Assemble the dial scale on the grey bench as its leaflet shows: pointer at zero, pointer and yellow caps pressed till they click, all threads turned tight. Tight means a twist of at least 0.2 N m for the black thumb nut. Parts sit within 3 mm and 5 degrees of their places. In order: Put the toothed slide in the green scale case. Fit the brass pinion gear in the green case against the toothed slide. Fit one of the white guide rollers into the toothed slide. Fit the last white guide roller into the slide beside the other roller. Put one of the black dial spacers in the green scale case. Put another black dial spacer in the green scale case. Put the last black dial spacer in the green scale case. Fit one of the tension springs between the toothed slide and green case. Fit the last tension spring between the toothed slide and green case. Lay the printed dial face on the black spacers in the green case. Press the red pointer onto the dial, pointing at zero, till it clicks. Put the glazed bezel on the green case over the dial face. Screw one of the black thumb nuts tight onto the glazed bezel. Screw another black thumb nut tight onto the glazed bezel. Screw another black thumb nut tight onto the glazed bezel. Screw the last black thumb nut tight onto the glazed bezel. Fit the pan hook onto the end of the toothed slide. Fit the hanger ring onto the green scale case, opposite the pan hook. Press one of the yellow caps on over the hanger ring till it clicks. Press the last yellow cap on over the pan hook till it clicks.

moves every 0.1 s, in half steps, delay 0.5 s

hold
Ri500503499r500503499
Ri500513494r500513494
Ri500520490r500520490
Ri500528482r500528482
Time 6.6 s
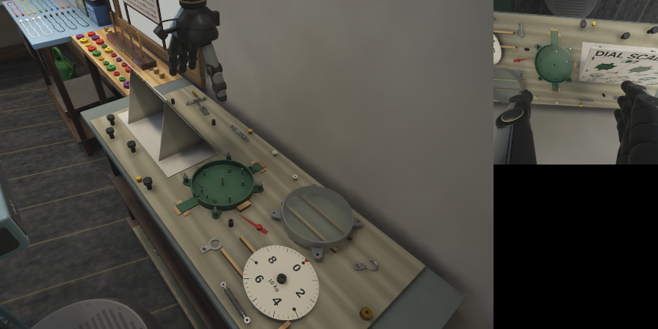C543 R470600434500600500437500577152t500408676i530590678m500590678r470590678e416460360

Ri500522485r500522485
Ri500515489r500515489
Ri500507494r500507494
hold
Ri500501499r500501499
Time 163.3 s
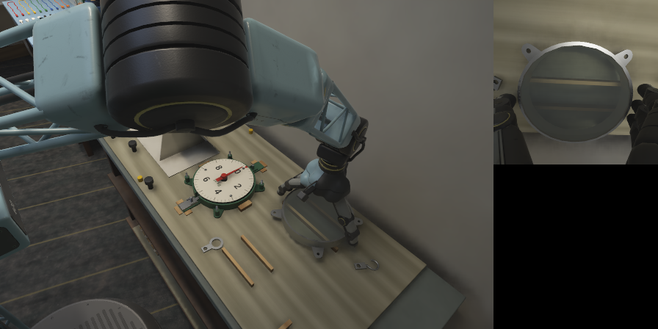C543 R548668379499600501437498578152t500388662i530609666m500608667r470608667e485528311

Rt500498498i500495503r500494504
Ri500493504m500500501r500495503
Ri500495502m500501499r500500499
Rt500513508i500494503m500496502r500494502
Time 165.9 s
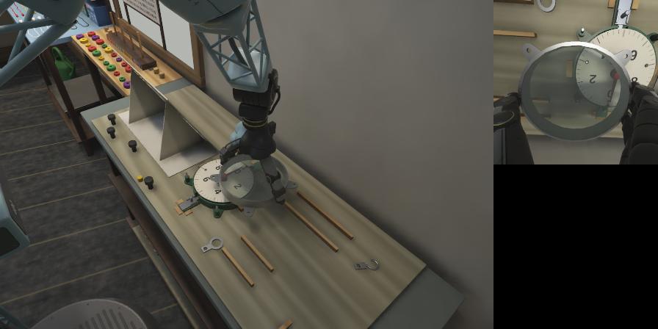C543 R500655403501600501437500578152t500394667i530598673m500603669r470598674e471500330

R484512508
R491514505
R497510501
hold
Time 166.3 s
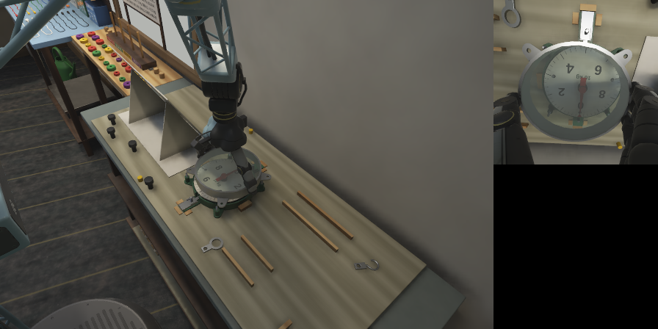C543 R486657410501600501437500578152t500394667i530598674m500603670r470598674e469497339

hold
hold
hold
hold
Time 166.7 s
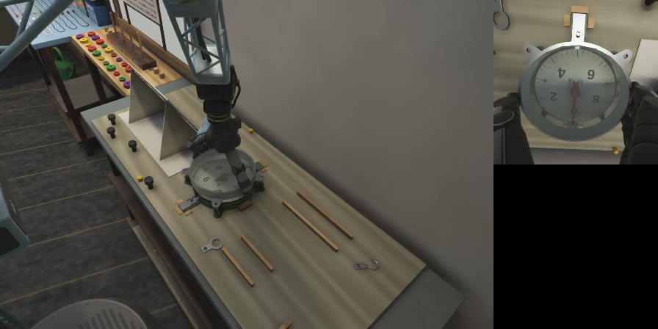C543 R483659411501600501437500578152t500394667i530598674m500603670r470598674e469498341

hold
R503500499t500528512
R504502500
hold
R500502500
hold
R498502499
R500502500
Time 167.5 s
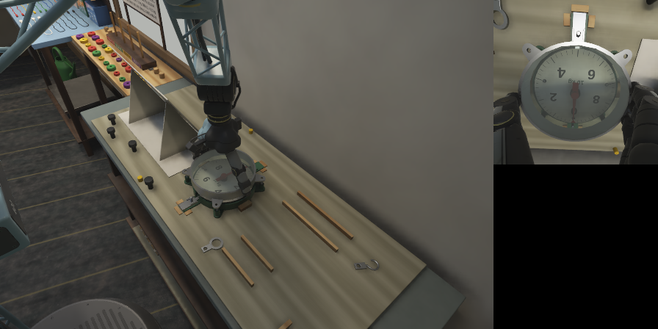C543 R484660411501600501437500577152t500394667i530598674m500603670r470598674e470499341

R500502500
R500504500
R498506499
R500504500
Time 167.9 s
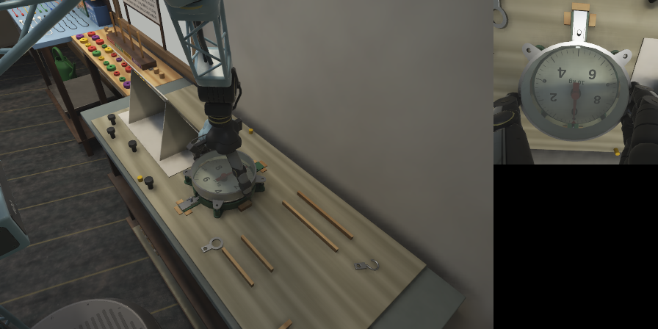C543 R484660411501600501437500577152t500393667i530598674m500603670r470597674e470499341

hold
R500498500
hold
hold
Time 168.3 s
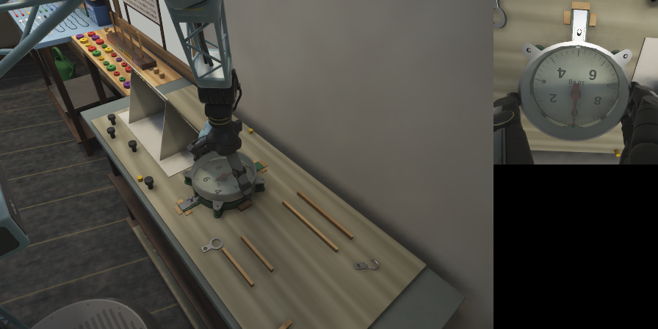C543 R484662411501600501437500578152t500393667i530598674m500603670r470597674e470500342

R500508500
R498516499
Rt500527512m500485507
R500502500
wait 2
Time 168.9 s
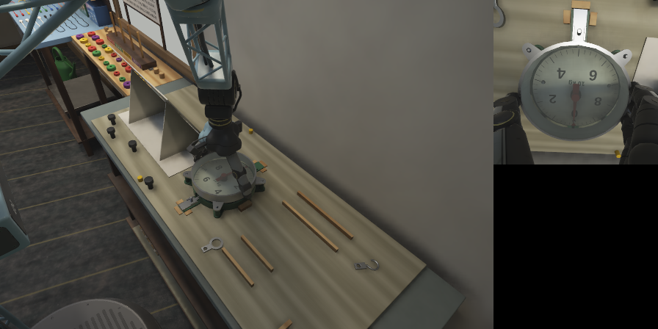C543 R484662411501600501437500577152t500393667i530598674m500603670r470597674e471500343

hold
hold
R501500498t500514507i500492503m500493503r500492503
Rt500501500i500501500m500501500r500501500
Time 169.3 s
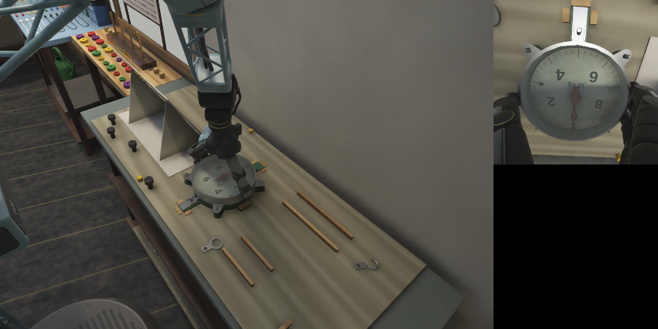C543 R484664411501600501437500577152t500393667i530597674m500602670r470597674e471501344

Rt500499500
Rt500499499i500500499m500501499r500501499
Rt500499499i500500499
Rt500499499m500501499r500500499
Rt500495496i500505497m500505496r500505497
R500500500t500491492i500513490m500511492r500513490
Rt500490491i500517488m500513491r500518487
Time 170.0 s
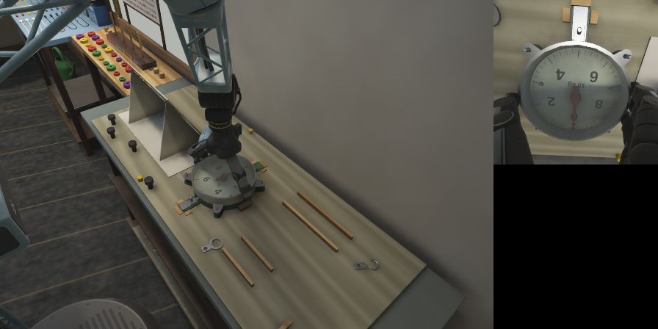C543 R484664411501600501437500577152t500391665i530600673m500604670r470599674e471501343

Rt500493494i500513492m500509495r500514491
Rt500498498m500504498r500507496
Rm500501499r500502499
Rt500501501
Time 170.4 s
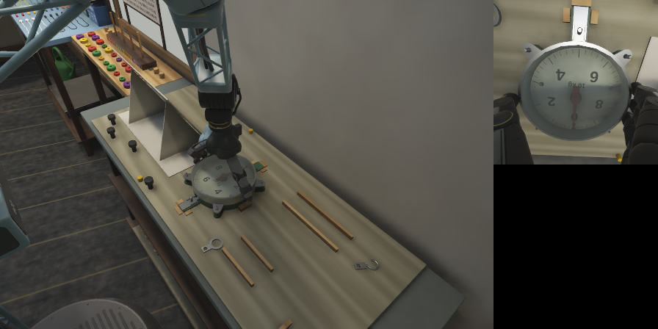C543 R484664411501600501437500577152t500387662i530604670m500609666r470603670e471501343

Ri500499500
hold
Rm500501499
hold
R500488500
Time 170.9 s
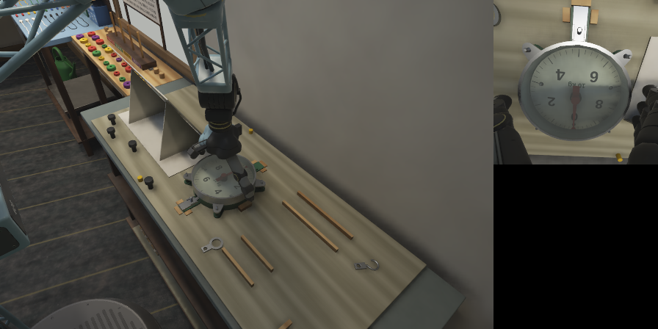C543 R484664411501600501437500577152t500382657i530617661m500615662r470616661e471501343

R500468500
R500440500e481468466
R498416499m500502499
R499398497
R500392500
R499430493
R498496478
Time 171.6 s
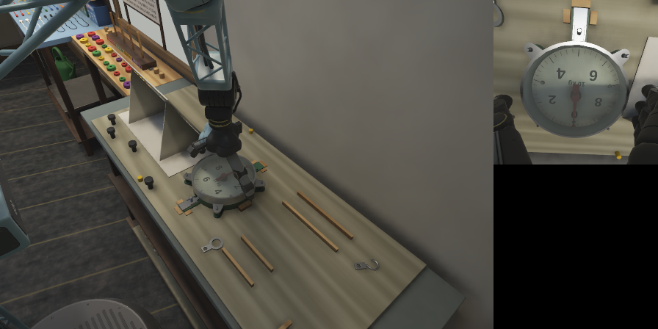C543 R484660411501600501437500577152t500382658i530616662m500614662r470616661e469497340

R498554469e524526495
R497578471
R497572477
R497552486
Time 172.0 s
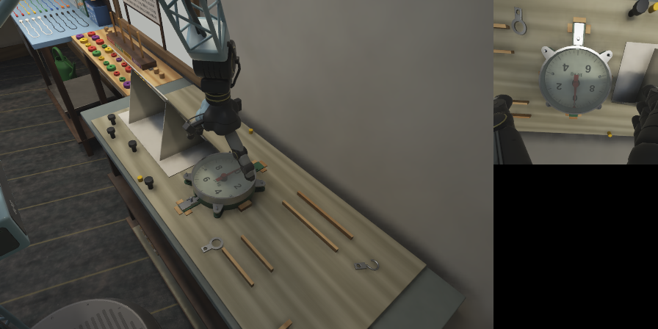C543 R484639411502600501437500577152t500382658i530616661m500616661r470616661e460486332

R499528493
R500510496
hold
hold
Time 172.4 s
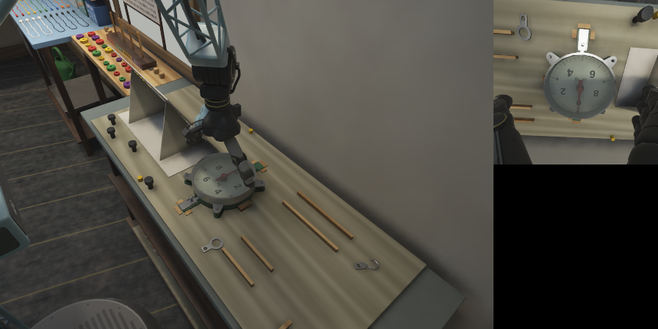C543 R483650405500600501437500577152t500382658i530616661m500616661r470616661e466492333

hold
Rt500501501i500501500m500499501
Rt500507506i500503499m500493506r500503499
Rt500516513i500505498m500484512r500501500
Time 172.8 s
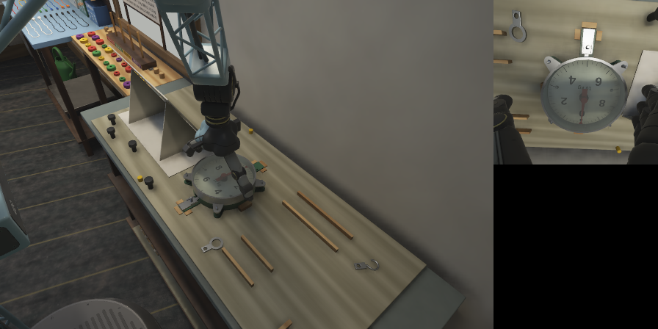C543 R483655404501600501437500577152t500382658i530616661m500616661r470616661e467494334

Rt500522516i500506497m500478515r500503499
Rt500520514i500502500m500480512r500506497
Rt500514508i500502498
Ri500502499
hold
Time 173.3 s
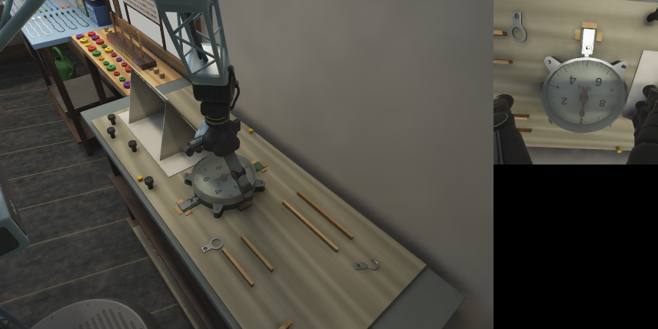C543 R483655404501600501437500577152t500387662i530619660m500611666r470618660e467494335

hold
R493500480503494503500t500504500m500496500
R488500456506486507500t500507500m500493500
R484500435508480508500t500509500m500490500
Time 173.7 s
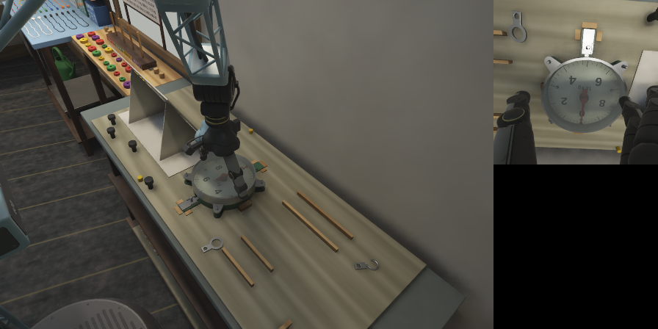C543 R483655404501600501437500577152t500407676i530624657m500591678r470625657e467494335

R482500430509476510500t500510500m500490500
R472502432508472512500t500510500m500490500
R462502439508472512500t500508500m500489500e504520402
R449500466507476509500t500507500m500489500e501514440
R436500497504480506500t500506500m500489500e500504485
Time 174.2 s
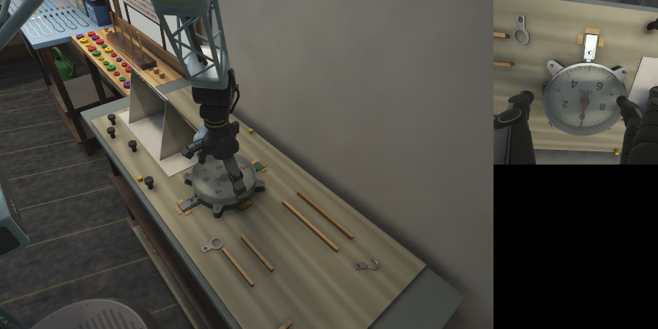C543 R481655398498600503432496573149t500413676i530625657m500585678r470624657e467494325

R431500525501484503500t500506500m500489500e501496524
R433502535499486502500t500507499m500489499e501492544
R435500538499488502500t500508499m500489499e499490554
R434500540499490502500t500508500m500489500e499492556
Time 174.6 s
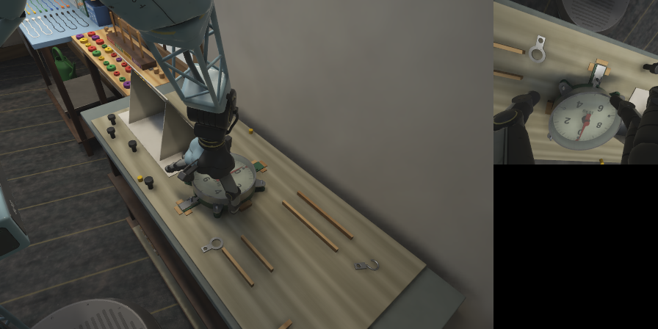C543 R474655385489599508420487558125t500423676i530625657m500572679r470624658e467496307

R434500540500490500500t500509500m500489499e499492556
R435500538500488500500t500509500m500489494
R435502538500488500500t500509500m500488489
R434506540500488500500t500509500m500489485
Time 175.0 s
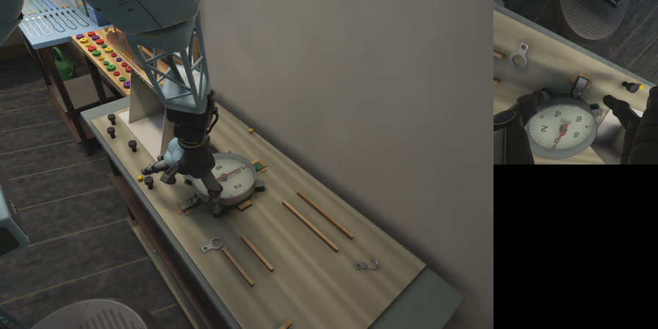C543 R460655389487599508413485548104t500431676i530625657m500558678r470624658e467494315

R436514539501488503500t500509500m500490488
R442520536501490503500t500509498m500490493
R449524529500492500500t500510493m500496497
R458524524500492500500t500511488m500497499e501514559
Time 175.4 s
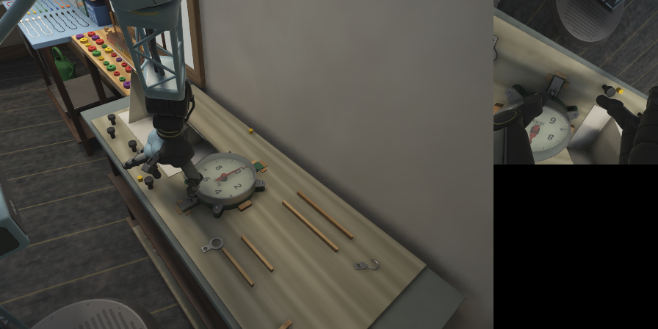C543 R447655397486599506410485541081t500440676i530625657m500544674r470624658e466492328

R472522516t500511484m500497500e505516539
R488518508t500511487m500497500e505514524
R494508504t500510492
Rt500507498
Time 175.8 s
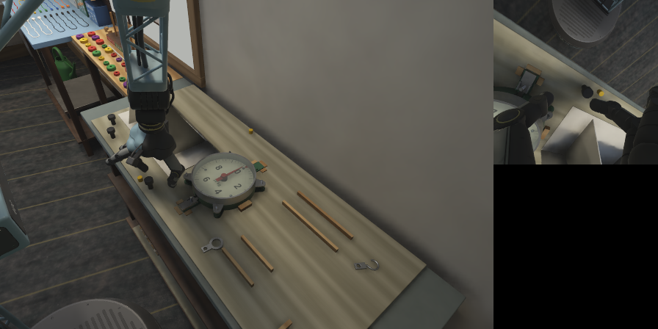C543 R434659405485599505407484534058t500450675i530625657m500531661r470624658e465494344

Rt500499504i500498502m500492497r500499500
Rt500493504i500499500m500499500r500501499
Rt500497500r500501499
Rt500503498i500501499
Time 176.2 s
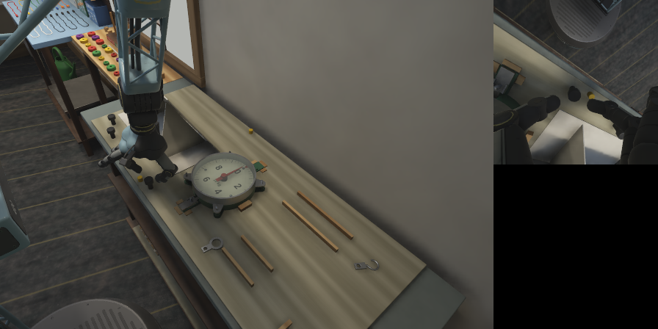C543 R429663408485599505406484531040t500465659i530625657m500528660r470624658e466496350

Rt500503498
Rt500502499m500501500
R500502500500496500500t500503499i500503497
R501508498500486500500t500504500i500503498r500503497
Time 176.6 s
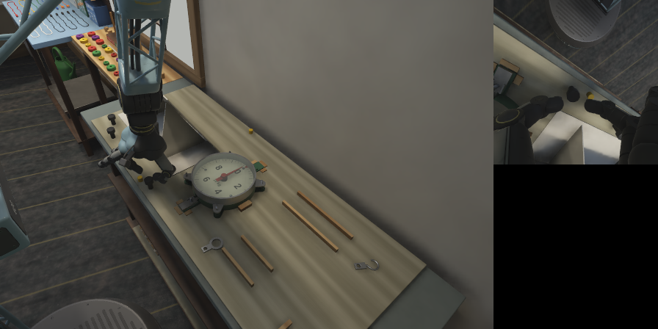C543 R429663408485599505406484531036t500465660i530623659m500524659r470622660e466496350

R501514498500476500500
R499520497500478500500t500502500i500502498
R499522497500488500500
R500516500
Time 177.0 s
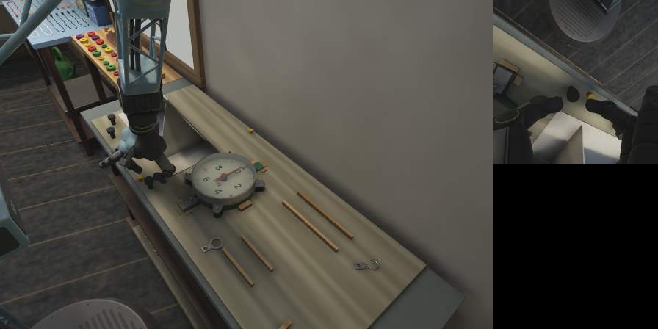C543 R429663408485599505406484531036t500467658i530623659m500526660r470622659e466496350

hold
hold
Rt500501500m500498500r500502498
Rt500504500m500495500
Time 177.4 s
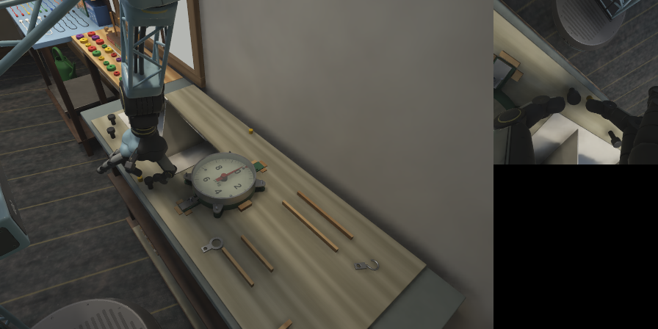C543 R428666408484599503403484518033t500471658i530625657m500527660r470622659e469501351

hold
Rt500505500m500495500r500503497
Rm500495500
Rt500503500m500495500
Rt500503499m500495500
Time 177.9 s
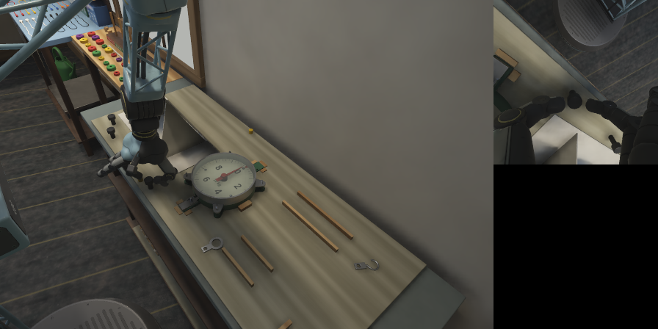C543 R429668408484599503403484517032t500471658i530625657m500526660r470622660e469501352

Rt500499499m500499500
Rt500502498i500497502m500495498r500503498
Ri500495505m500495497r500501499
Rt500504499i500494505m500495498
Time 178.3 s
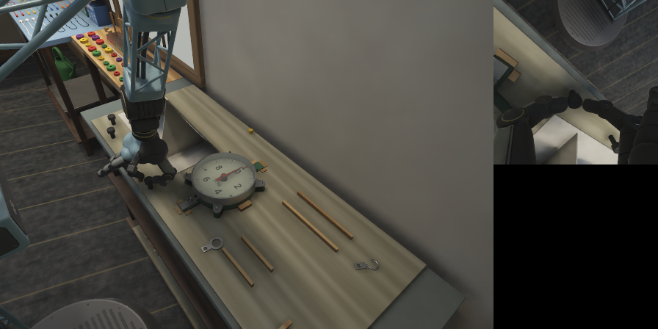C543 R429668408484599503403484517021t500475658i530625657m500520660r470621661e469501352

Ri500494505r500498502
Rm500495498r500496503
Rt500504498i500495503m500494497r500495504
Rt500505498i500495503m500492497
